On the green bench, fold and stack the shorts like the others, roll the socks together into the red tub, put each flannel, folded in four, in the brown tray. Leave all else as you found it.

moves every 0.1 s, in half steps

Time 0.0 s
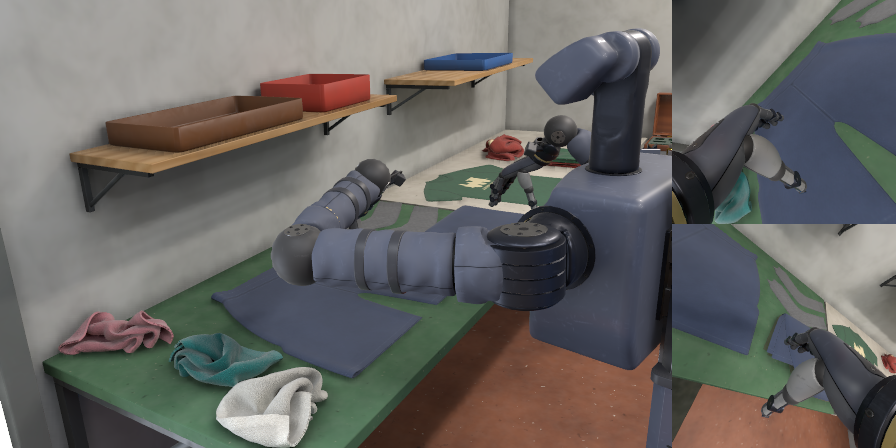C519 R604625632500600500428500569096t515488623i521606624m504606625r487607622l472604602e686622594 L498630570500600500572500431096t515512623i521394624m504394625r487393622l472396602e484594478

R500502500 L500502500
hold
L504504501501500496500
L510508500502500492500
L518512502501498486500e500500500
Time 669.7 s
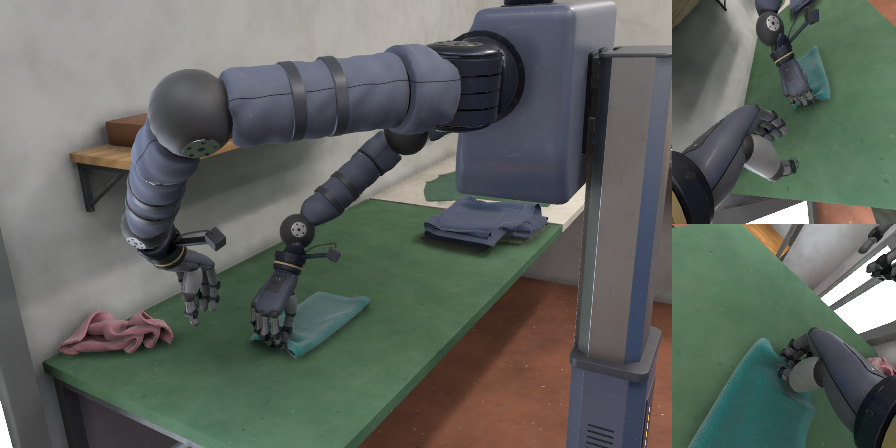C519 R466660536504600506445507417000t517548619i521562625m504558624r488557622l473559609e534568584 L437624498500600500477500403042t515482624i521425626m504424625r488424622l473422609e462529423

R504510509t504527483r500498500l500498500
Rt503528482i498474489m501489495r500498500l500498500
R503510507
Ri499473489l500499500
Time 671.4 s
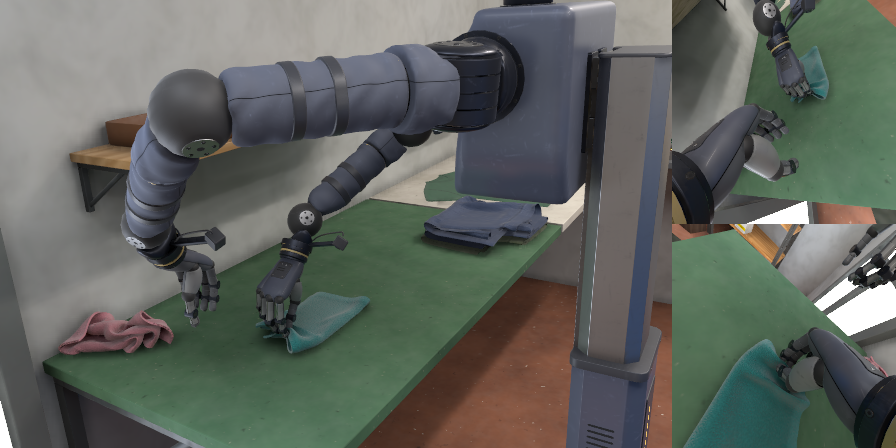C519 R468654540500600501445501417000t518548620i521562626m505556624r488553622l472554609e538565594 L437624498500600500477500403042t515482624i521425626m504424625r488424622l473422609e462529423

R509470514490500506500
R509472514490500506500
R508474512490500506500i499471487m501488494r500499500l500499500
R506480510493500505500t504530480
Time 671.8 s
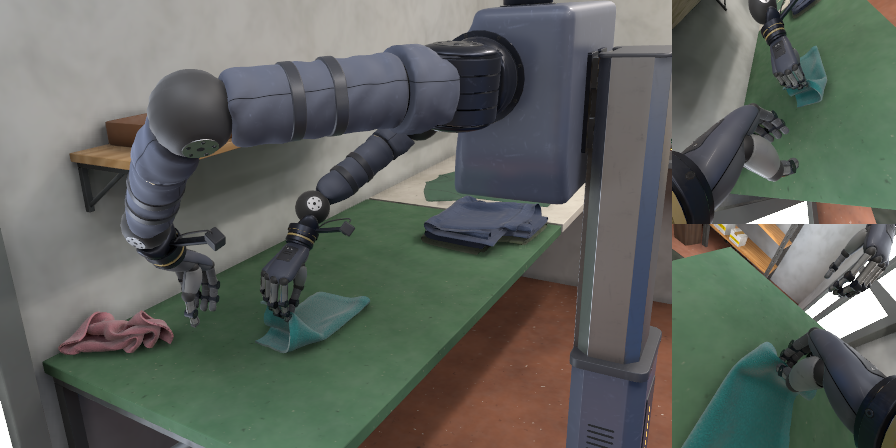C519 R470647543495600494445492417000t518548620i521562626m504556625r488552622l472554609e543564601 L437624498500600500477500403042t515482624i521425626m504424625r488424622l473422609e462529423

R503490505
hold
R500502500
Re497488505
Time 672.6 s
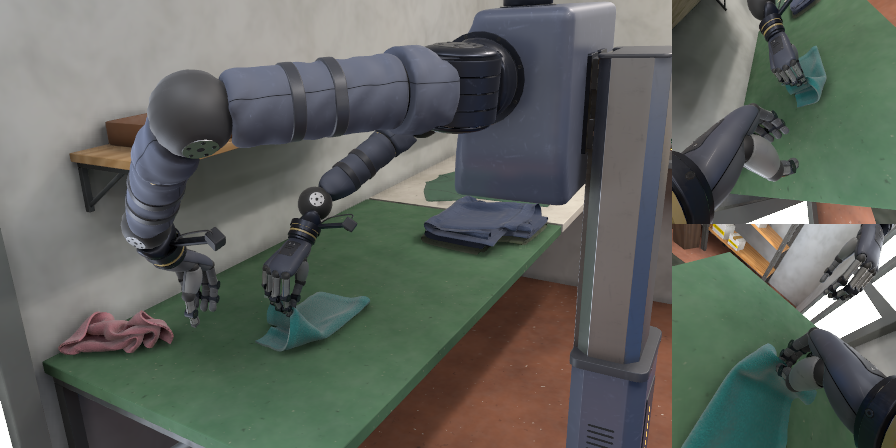C519 R470646544494600493445491417000t518548620i521562626m505557625r488552622l472553609e544563603 L437624498500600500477500403042t515482624i521425626m504424625r488424622l473422609e463529423

R495510493503500497500
R491516486508500494500
R488520481510500492500
R486524480512500490500
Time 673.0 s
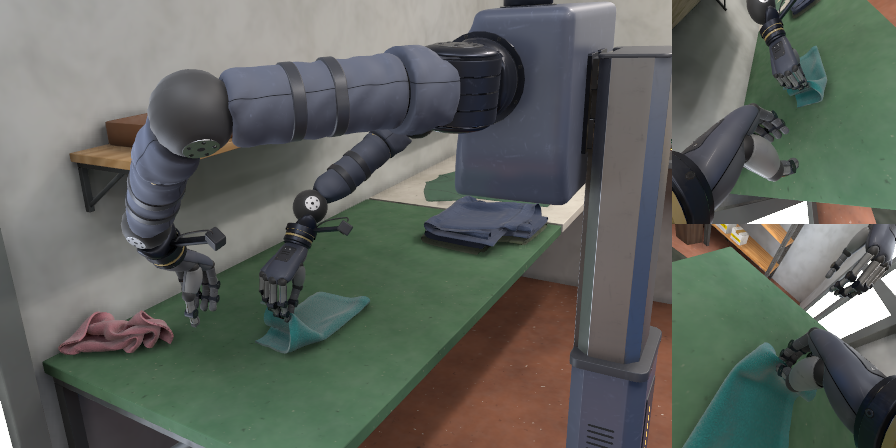C519 R469648541498600497445496417000t518548620i521562626m505556625r488552622l472553609e540563599 L437624498500600500477500403042t515482624i521425626m504424625r488424622l473422609e463529423

R486526480514500491500
R487528483514500491500
R489530485514500491500
R491530486514500491500
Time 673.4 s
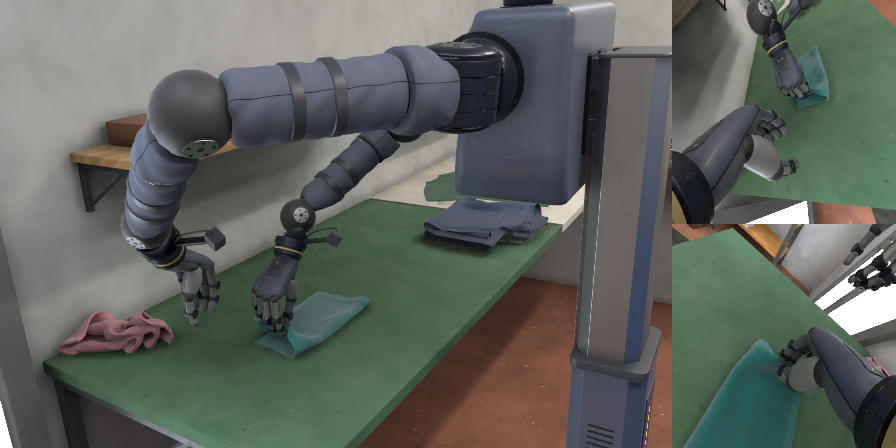C519 R467654538506600507445509417000t518548620i521562626m505556625r488552622l472553609e533563589 L437624498500600500477500403042t515482624i521425626m504424625r488424622l473422609e463529423

R490528488512500492500
R492524490510500494500
R497516495t503531480
hold
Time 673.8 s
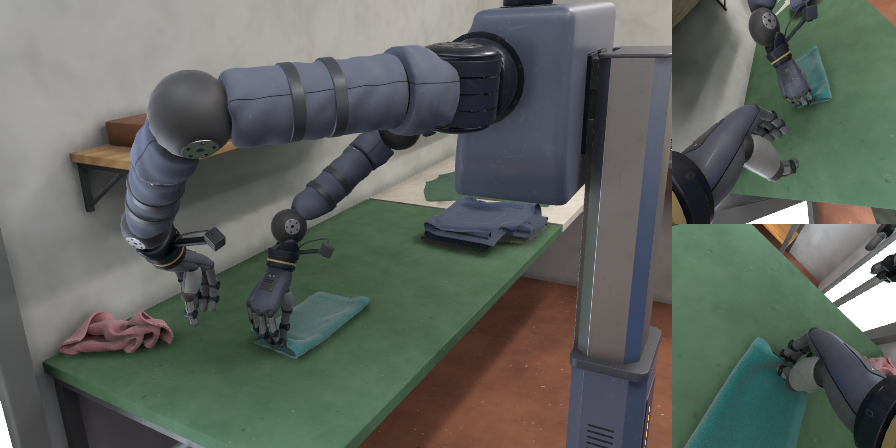C519 R466658536510599514446517418000t518548620i521562626m505556625r488552622l472553609e530565581 L437624498500600500477500403042t515482624i521425626m504424625r488424622l473422609e463529423

hold
hold
R496500499
R495500497500500502500t501521488i498477491m499492496r500502500l500502500
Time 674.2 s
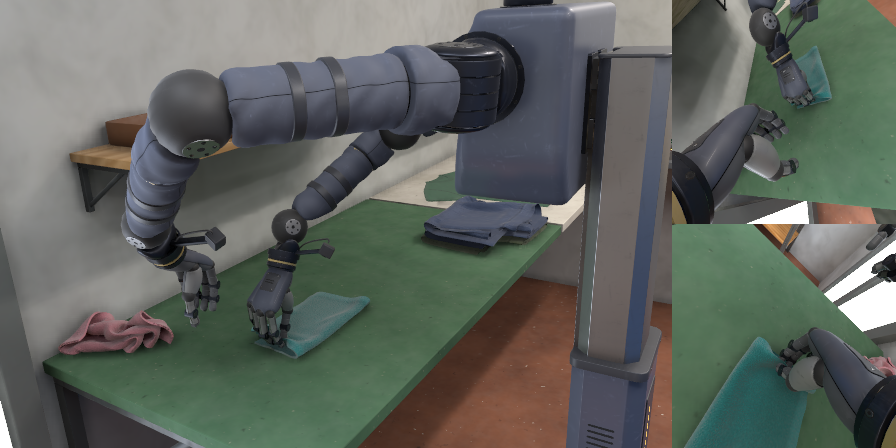C519 R465658536510599514446517418000t518548620i521562626m505556625r488552622l472553609e530565581 L437624498500600500477500403042t515482624i521425626m504424625r488424622l473422609e463529423

R495500495t498502499i499489496m499498499r500506500l500506500e505502505
R497502497498500502500t497487503i500497498m499503500r500508500l499508500e507508506
R497502497498500502500t498481504i502501499m500507500r500508499l500508500e507506506
R497502497498500502500t497483504i501499499m500505500r500505500e505504505
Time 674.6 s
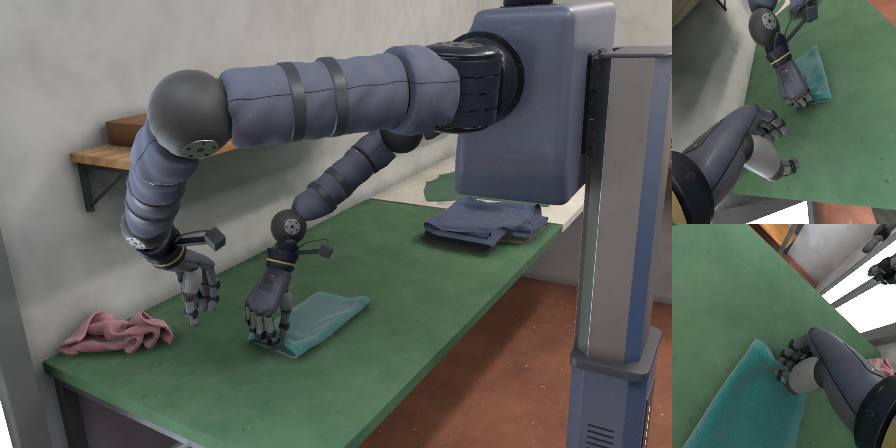C519 R464658535508599513445515418006t516538623i521560625m504559625r488559622l472561609e531567581 L437624498500600500477500403042t515482624i521425626m504424625r488424622l473422609e463529423

R497502495498500502500t499485501i501506500m500508500r500508500l500508500e505504505
R497502497498500502500t500495500i500504500m500503500r500505500l500505500e505504505
R497502495498500502500t500495499i500507500m500506500r500508500l500508500e505506503
R497502495498500502500t500499500m500503500r500504500l500504500e505506503
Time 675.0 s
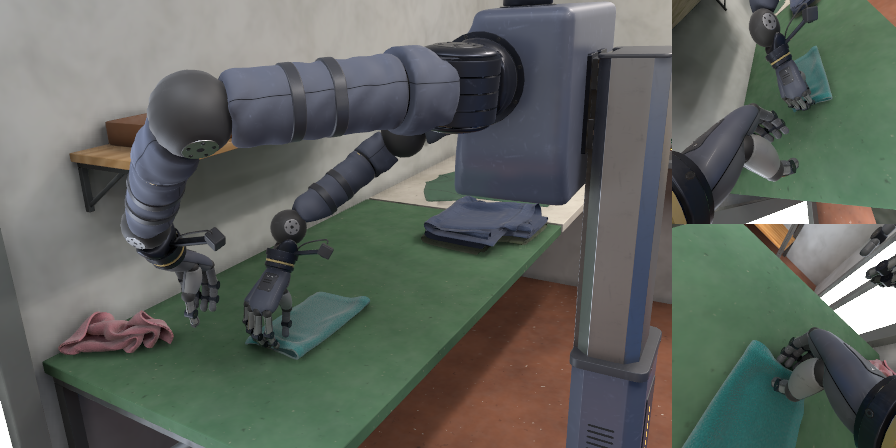C519 R464658534507599511445513417025t515526624i521566625m504566625r488566621l472568609e533569581 L437624498500600500477500403042t515482624i521425626m504424625r488424622l473422609e463529423

R497502495t500495500i500506500m500506500r500506500l500506500e505504503
R497502497498500502500t500497500e505504503
R497502495t500494500i500506500m500506500r500506500l500506500
R497502495498500502500
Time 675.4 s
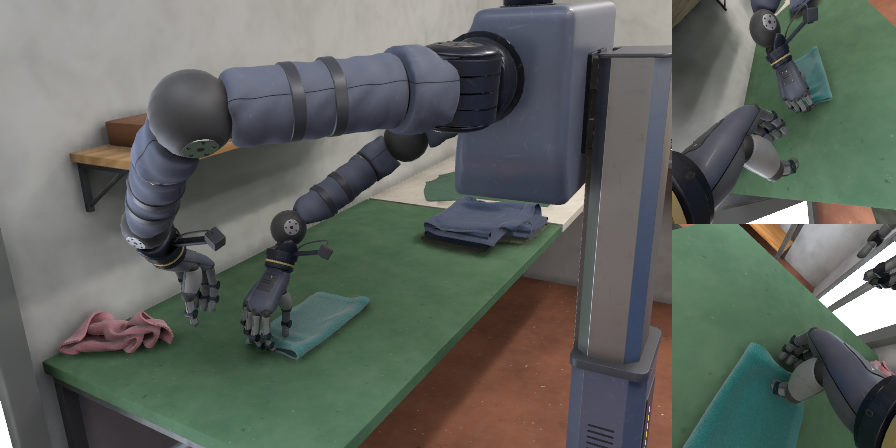C519 R463658533507599509445512417035t515522624i521572625m504572625r488573622l472575609e534571581 L437624498500600500477500403042t515482624i521425626m504424625r488424622l473422609e462529423

hold
R498502500500500502500
hold
hold
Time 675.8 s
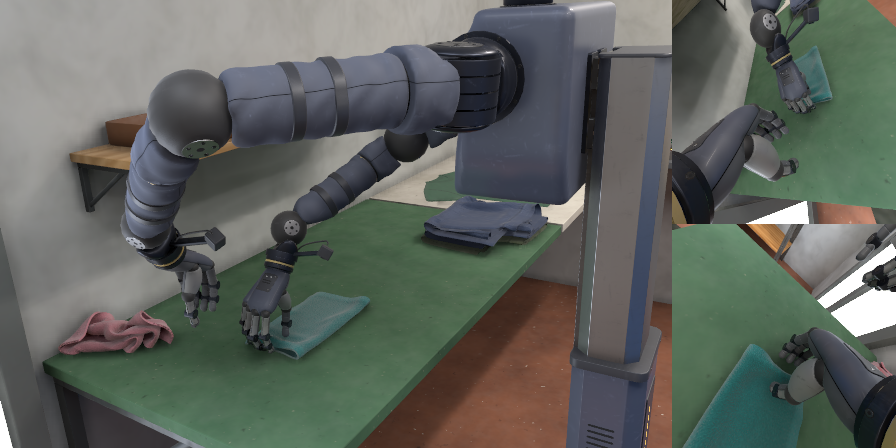C519 R463657533506599509445510417041t515519624i521575625m504575625r488575622l472577609e534571581 L437624498500600500477500403042t515482624i521425626m504424625r488424622l473422609e462529423

R500484500498500502500t500498500i500502500m500503500r500503500l500503500
R502466500495500503500t500496500i500504500m500504500r500504500l500504500
R501458504493500503500t500495500i500505500m500505500r500505500l500505500
R503460505493498503500
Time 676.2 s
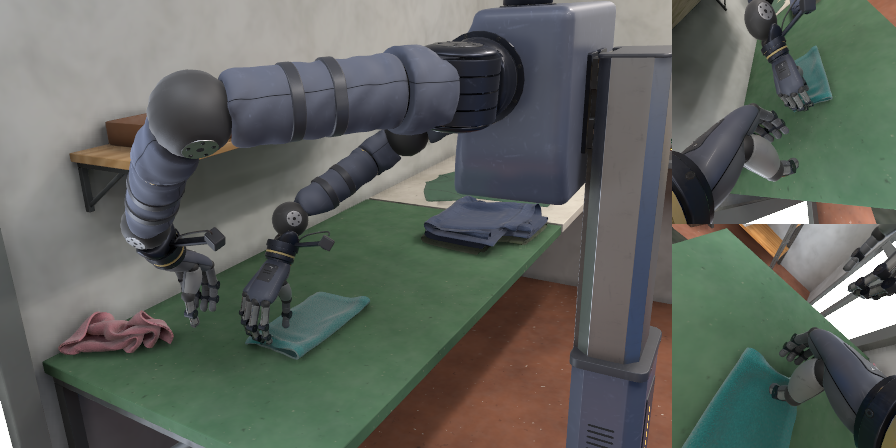C519 R463651533504600506445507417048t515515624i521578625m504579625r488579622l472581609e535569586 L437624498500600500477500403042t515482624i521425626m504424625r488424622l473422609e462529423

R506460510495500503500t500496500i500504500m500504500r500504500l500504500
R511460515495500503500t501497500m500503500r500503500
R516462528t501496500i499503500m500503500r500504500l501503500
R522466538498500502500i499503500m500503500r500503500l501503500e523468554
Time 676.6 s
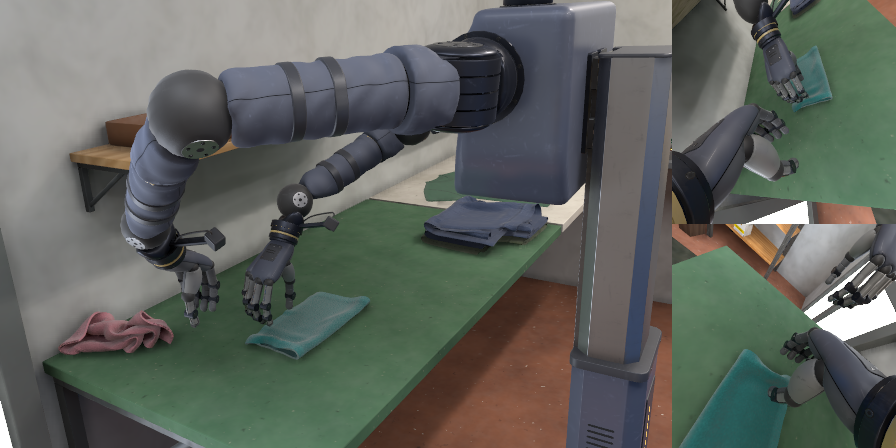C519 R465642536502600503445503416056t515511624i521582625m504583625r488583622l472585609e538564594 L437624498500600500477500403042t515482624i521425626m504424625r488424622l473422609e462529423

R527472543496500501500t500497500i500503500m500503500r500503500e529470556
R531478546496500501500t500497500i500503500m500503500r500503500l500502500
R529484545
R526488541498500502500l500501500
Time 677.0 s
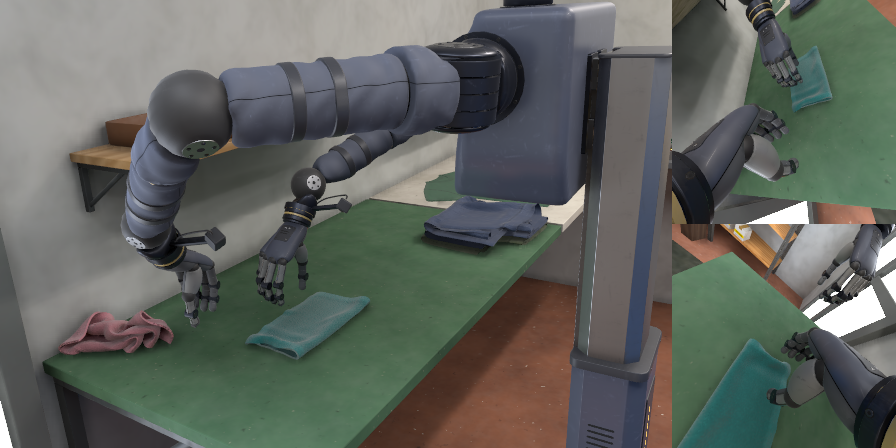C519 R471637546500600501445501416063t515508624i521586625m504586625r488587622l473589609e545560605 L437624498500600500477500403042t515482624i521425626m504424625r488424622l473422609e463529423

R517496524
R506502510
hold
hold
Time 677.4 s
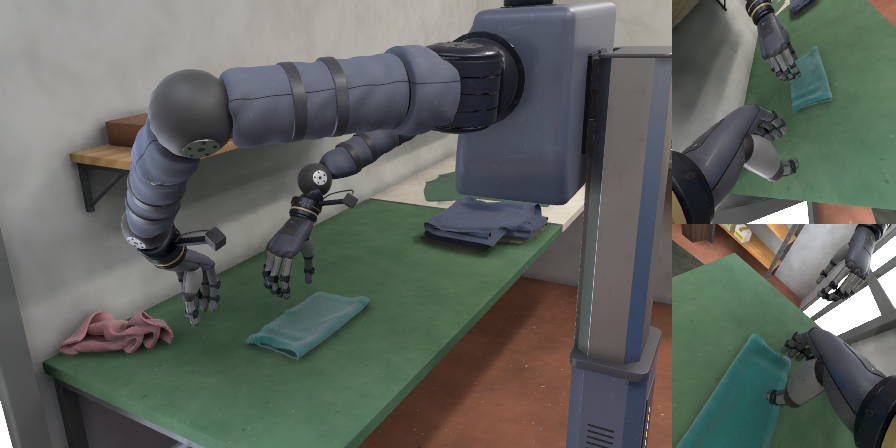C519 R473636549500600500445500416063t515507624i521586625m504586625r488587622l473589609e548560608 L437624498500600500477500403042t515482624i521425626m504424625r488424622l473422609e463529423

R506510510
R516520520
R519528527
R519530527498500500500
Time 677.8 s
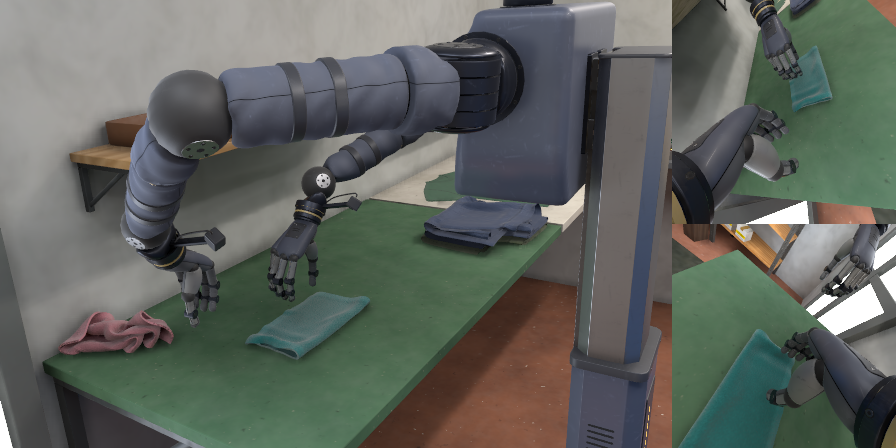C519 R476639552500600500445500416064t515507624i521586625m504586625r488587622l473589609e550562609 L437624498500600500477500403042t515482624i521425626m504424625r488424622l473422609e463529423

R517534526
R515538524
R512544519
R509544514500500502500e509512498
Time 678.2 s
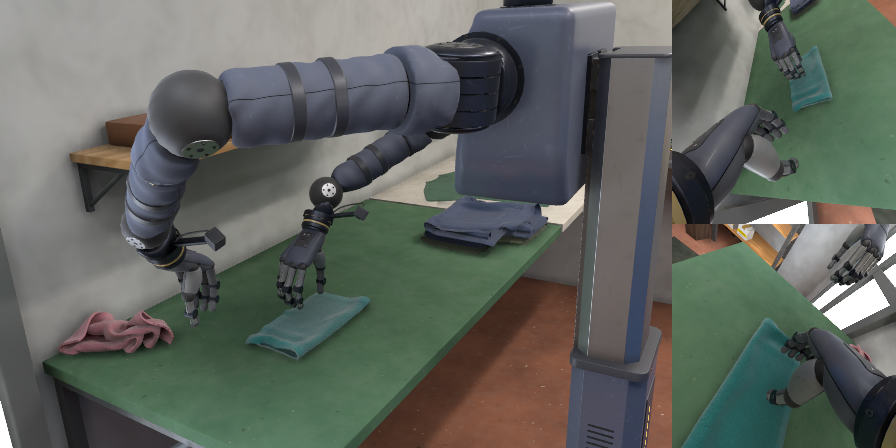C519 R479647557500600499445499416064t515507624i521586625m504586625r488587622l473589609e555567610 L437624498500600500477500403042t515482624i521425626m504424625r488424622l473422609e463529423

R506542510
R504542509
R503540505
R502534502
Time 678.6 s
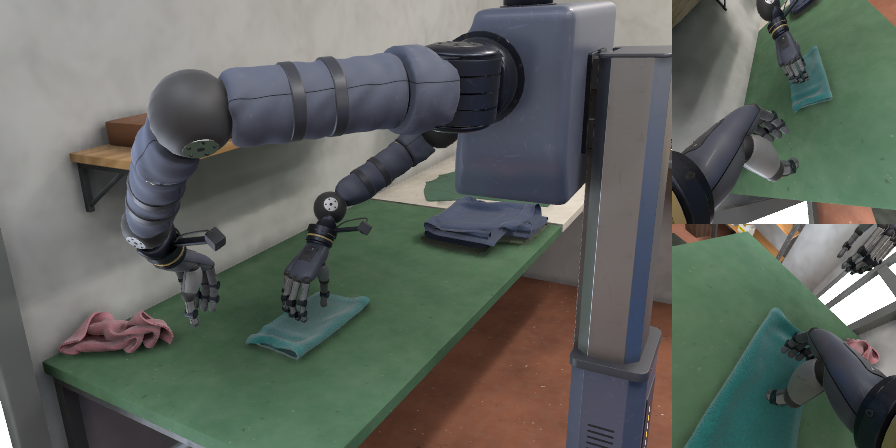C519 R480655559500600499445499416064t515507624i521586625m504586625r488587622l473589609e556571607 L437624498500600500477500403042t515482624i521425626m504424625r488424622l473422609e462529423

R500522500
hold
hold
hold
R500504502
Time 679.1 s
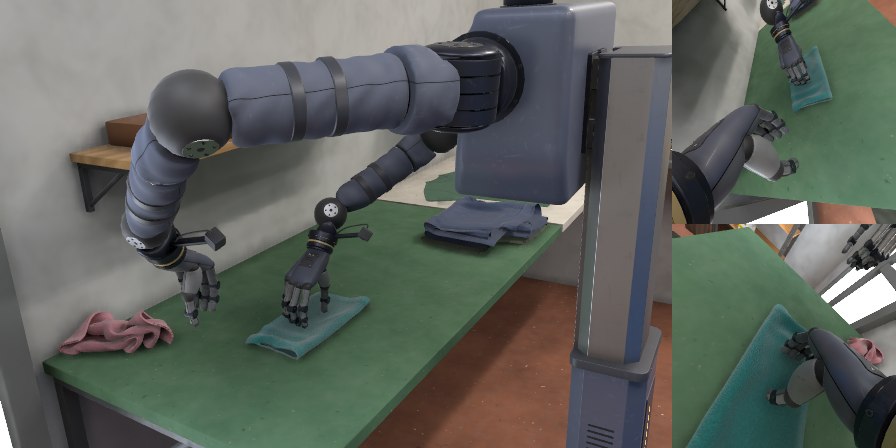C519 R480658559499600499445499416064t515507624i521586625m504586625r488587622l473589609e556573606 L437624498500600500477500403042t515482624i521425626m504424625r488424622l473422609e462529423

R500510502
R500514500
R500514500
R500514500
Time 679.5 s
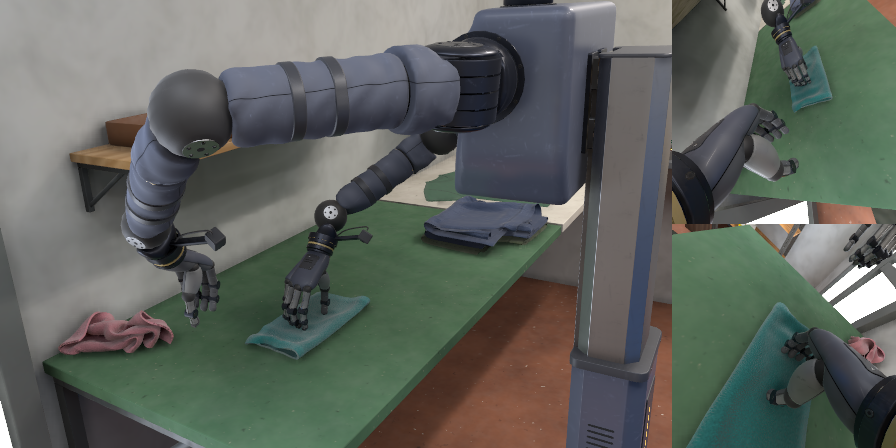C519 R480659559499600499445499416063t515507624i521586625m504586625r488587622l473589609e556574605 L437624498500600500477500403042t515482624i521425626m504424625r488424622l473422609e462529423

Ri500501500
R502510500
R502508500
Rt500505500i500498500m500499500r500493500l500493500
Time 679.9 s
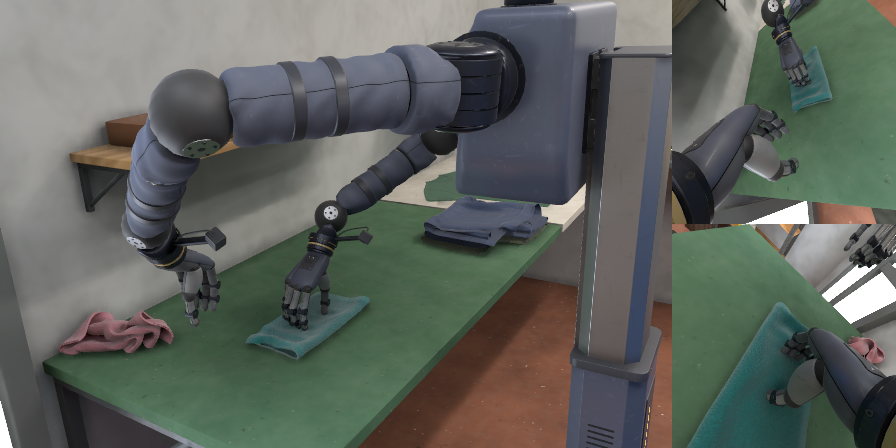C519 R480659559499600499445499416064t515507624i521586625m504586625r488587622l473589609e556574605 L437624498500600500477500403042t515482624i521425626m504424625r488424622l473422609e462529423

R502510500t500512500i500494500m500497500
Rt501519499i500490500m500495500
Rt501519499i500490500m500495500r500497500l500498499
Rt501521497i500488499m500492500r500495500l500496500
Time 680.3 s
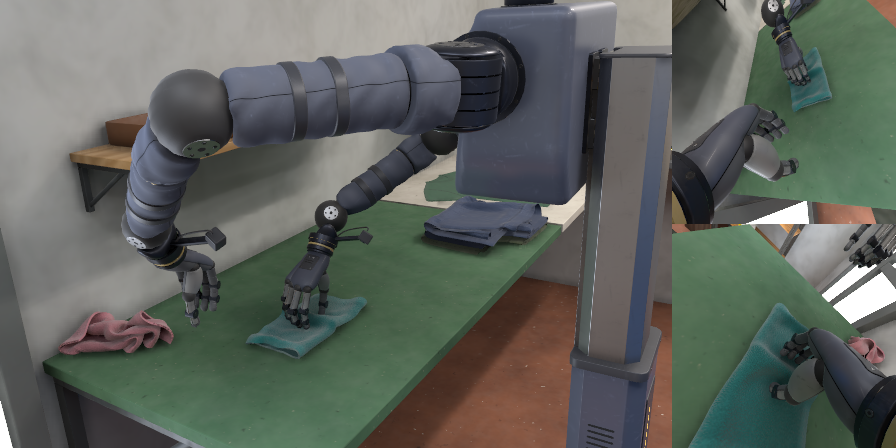C519 R480659559499600499445499416044t515521624i521579625m504582625r488580622l473582609e556574605 L437624498500600500477500403042t515482624i521425626m504424625r488424622l473422609e462529423

Rt501511498m500492500r500493500l500493500
R502508502t500505499i500494499m500495500l500495500
R502508502t500493501i500501500m500499500r500499500l499500500
Rt499486502i500506501m500503501r500504500l500505500
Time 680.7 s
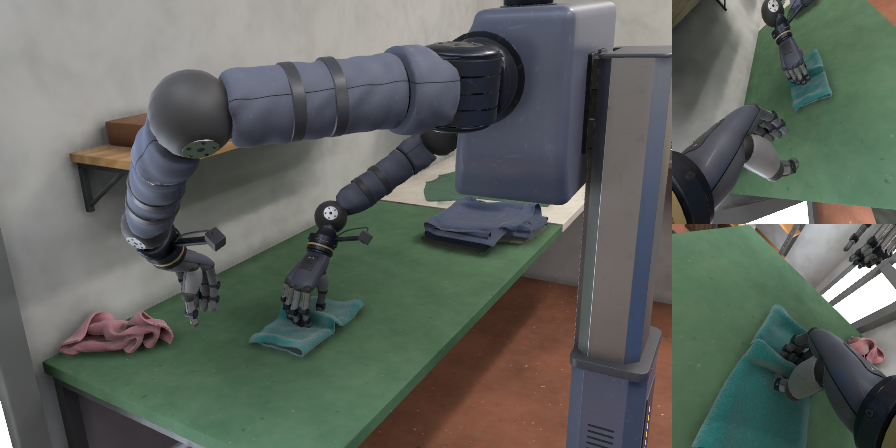C519 R480660559499600499445498416028t516530622i521572624m504576624r488574622l473576609e556574605 L437624498500600500477500403042t515482624i521425626m504424625r488424622l473422609e462529423

Rt499484502i500507501m500504501r500506500l500506500
Rt499485502i500507501
Rt500488501i500506501m500503501r500502500
Rt500490500m500503500
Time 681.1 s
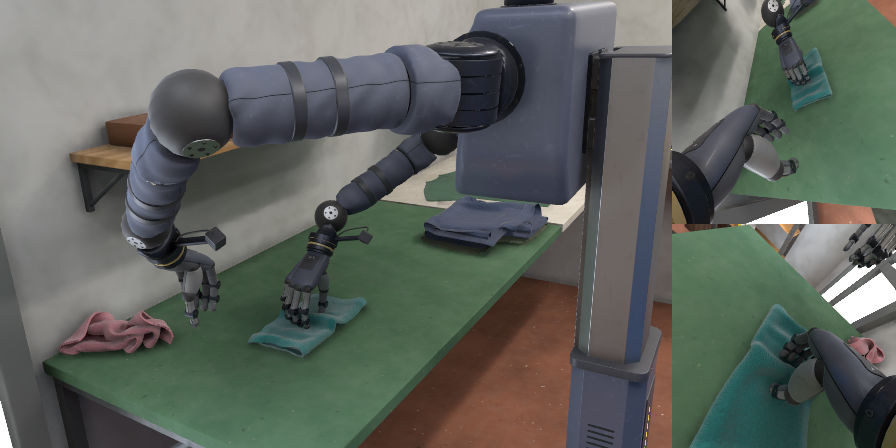C519 R480659559499600499445498416046t515517624i521578625m504578625r488579622l473582609e556574605 L437624498500600500477500403042t515482624i521425626m504424625r488424622l473422609e462529423

Ri501504500
Rt500505500i500498499m500499500r500493500l500493500
Rt501517499i500492499m500496500
Rt502530495i500485498m500492499
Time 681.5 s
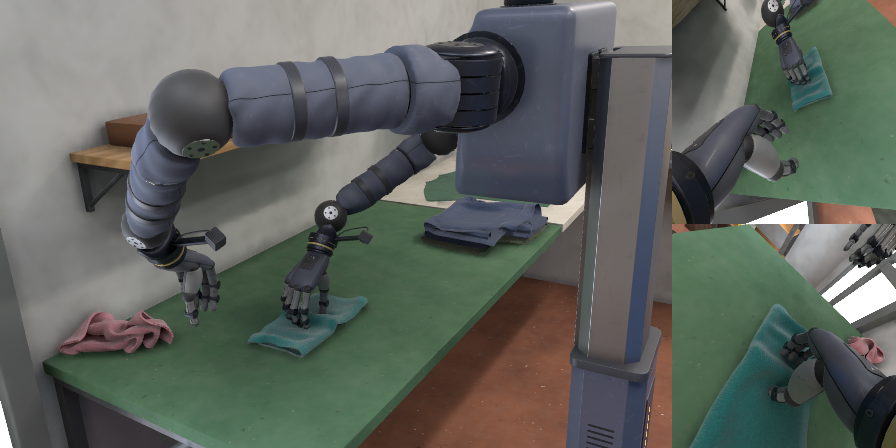C519 R480659559499600499445499416047t515515624i521578625m504578625r488575622l472576609e556574605 L437624498500600500477500403042t515482624i521425626m504424625r488424622l473422609e462529423

Rt503538489i500481496m500490498r500498500
Rt503530489i500483496m500489498r500496500l500496500
Rt501512496i500490498r500494500l500494500
R502508500t500499502i500495500m500496501r500494500l500493500
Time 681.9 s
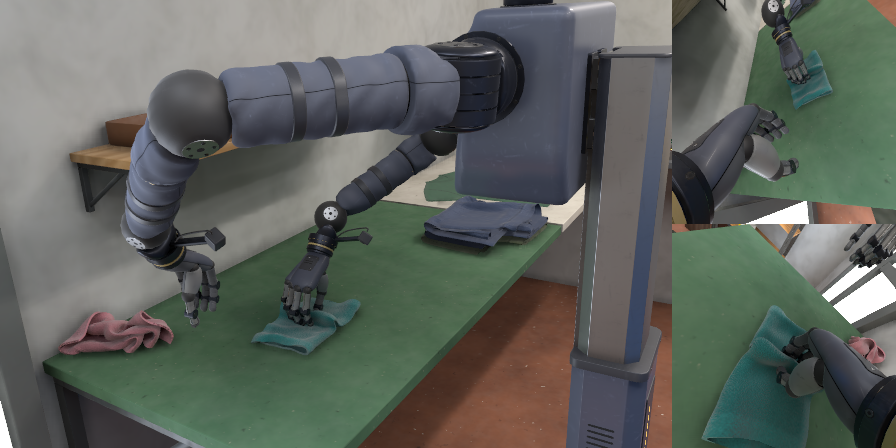C519 R480660559499600499445498416009t517543619i521565623m504569623r488569622l472572609e556574605 L437624498500600500477500403042t515482624i521425626m504424625r488424622l473422609e462529423

Rt499495503i500497501r500495500l500494500
R502510502t499494503r500496500l500495500
Rt499495502i500498500r500496500l500496500
R503510503500500498500t499495502i500499500r500498500l500499500
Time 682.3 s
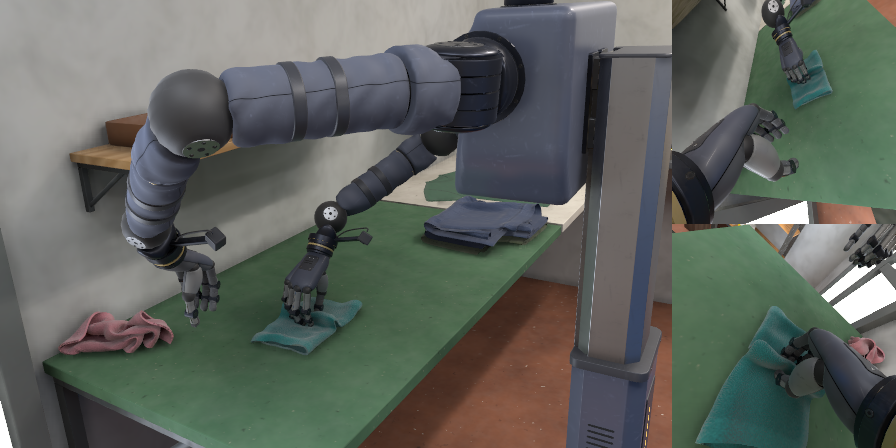C519 R480660559499600499445498416013t516537622i521564624m504567624r488564622l472565609e556575605 L437624498500600500477500403042t515482624i521425626m504424625r488424622l473422609e462529423

Rt499492502i500503501m500502501r500502500l500504500
Rt499487502i500507501m500504501r500507500l500508500
Rt499487502i500508501m500505501r500508500l500509500
Rt500487502i500508501m500505501
